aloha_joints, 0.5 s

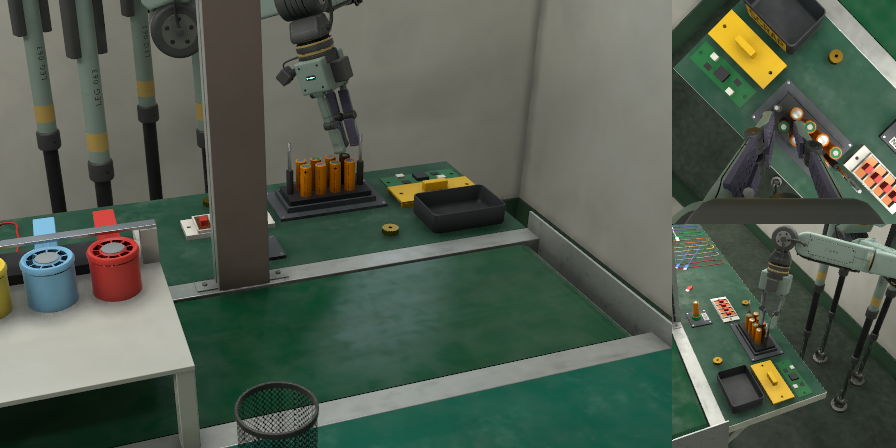R joints -59 103 78 121 91 91 97, 696 -1 103, 30 11 -95, 34 -94 0, 24. Torso joints 547. Camera 1673 -971 633, -64 63 -45, 70 72 1
[-1.026, 1.803, 1.360, 2.110, 1.583, 1.592, 1.686, 0.20, 0.547]

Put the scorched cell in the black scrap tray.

[-1.014, 1.781, 1.381, 2.069, 1.542, 1.599, 1.719, 0.20, 0.547]
